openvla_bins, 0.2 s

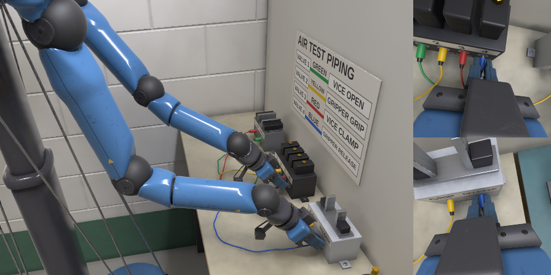R 289 273 926, 69 57 46, 17 49 -86, 12. L 245 149 1144, 68 57 46, 16 50 -85, 12. Base. Camera 770, -5 -86 -51

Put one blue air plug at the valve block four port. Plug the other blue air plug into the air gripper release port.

123 129 128 128 128 128 1 122 129 127 128 128 128 1 129 128 128
